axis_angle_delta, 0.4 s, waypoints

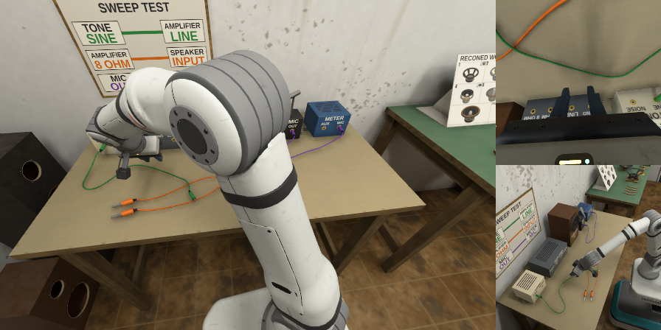R 556 316 899, 51 -9 -85, 16 99 0, 31. Base. Camera 4 131 1331, 71 -17 -68, -23 -97 0

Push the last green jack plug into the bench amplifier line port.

position: -1.3 -0.9 -0.2; rotation: 0.00 0.01 1.00 31.7
base: 0.0 0.0 0.0
